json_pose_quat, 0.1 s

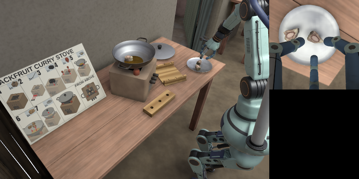R 303 -370 83, 33 3 -94, -23 -97 -12, 45, tips 0 -30 147, 27 15 147, -26 15 147. Base. Camera 117 963 899, 37 -64 -68, -87 -50 0
{"arm": {"position": [0.303, -0.370, 0.083], "rotation": [0.039, -0.977, 0.126, -0.166], "gripper": 0.045, "thumb": [0.000, -0.030, 0.147], "index": [0.027, 0.015, 0.147], "middle": [-0.026, 0.015, 0.147]}, "base": [0.000, 0.000, 0.000]}

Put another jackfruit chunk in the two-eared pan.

{"arm": {"position": [0.304, -0.370, 0.076], "rotation": [0.036, -0.976, 0.131, -0.168]}}
